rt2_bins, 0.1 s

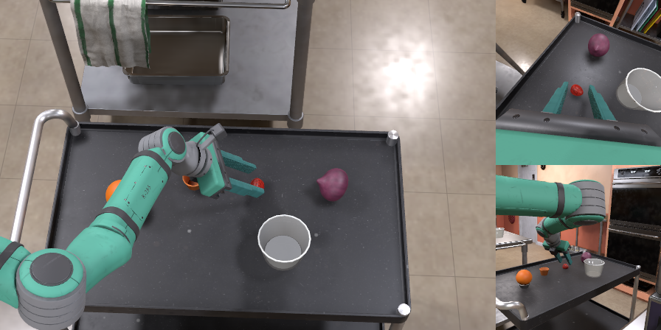R 507 -595 900, 40 -53 -75, -80 -60 0, 51. Camera -326 -907 2449, 48 19 -86, 36 -93 0

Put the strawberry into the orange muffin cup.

0 130 127 124 128 128 128 159
